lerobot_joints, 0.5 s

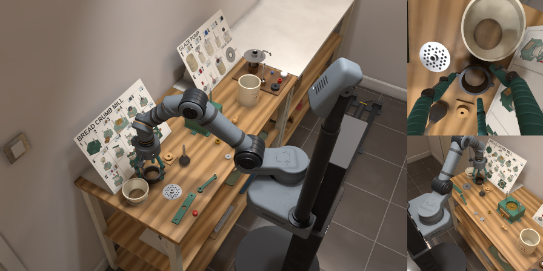R joints -29 11 39 95 -15 53 35, 577 202 36, 0 -1 -100, 50 87 -1, 96. Torso joints 713. Base. Camera -157 994 1423, 35 -58 -74, -86 -52 0
{"j1.pos": -29.2, "j2.pos": 10.5, "j3.pos": 39.4, "j4.pos": 95.0, "j5.pos": -15.0, "j6.pos": 53.2, "j7.pos": 35.4, "grip.pos": 75, "t1.pos": 713.0, "forward.pos": 0.0, "left.pos": 0.0, "turn_left.pos": 0.0}

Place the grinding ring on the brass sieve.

{"j1.pos": -29.3, "j2.pos": 10.6, "j3.pos": 39.5, "j4.pos": 95.2, "j5.pos": -14.9, "j6.pos": 52.8, "j7.pos": 36.0, "grip.pos": 53, "t1.pos": 713.0, "forward.pos": 0.0, "left.pos": -0.2, "turn_left.pos": 0.0}
